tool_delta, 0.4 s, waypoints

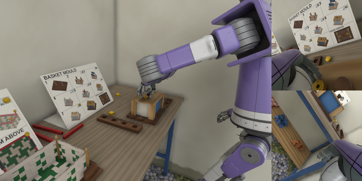R 603 534 877, -6 93 35, -96 -15 25, 96, tips 15 -12 123, 21 106 124, 4 106 125, -13 107 122. L 71 363 865, -10 99 -1, 99 10 10, 34, tips 15 -23 124, 24 -72 126, 6 -71 126, -10 -40 66. Base. Camera 1303, 1 36 93, 100 -4 0

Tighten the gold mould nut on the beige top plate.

R500500500t500500500i500500500r500500500 L500500502500499497501t499500500i500500500r500500500 B500500500
